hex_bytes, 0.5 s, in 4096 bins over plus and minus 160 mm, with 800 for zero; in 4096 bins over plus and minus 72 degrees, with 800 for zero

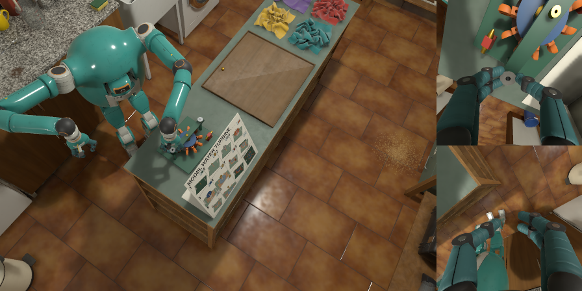R -571 1345 588, 1 100 -1, -90 0 -44, 28, tips 0 -23 145, 12 22 147, -12 22 147. L -184 1392 621, -1 100 -1, 99 1 -11, 17, tips 0 18 145, 12 -16 146, -12 -17 146. Base. Camera 1520, 2 91 42, 100 -2 0

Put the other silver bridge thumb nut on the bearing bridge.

800800800800800800C608008008008008008008008008007E87FA804818813E4EFB6800800800800800800800800800800800800
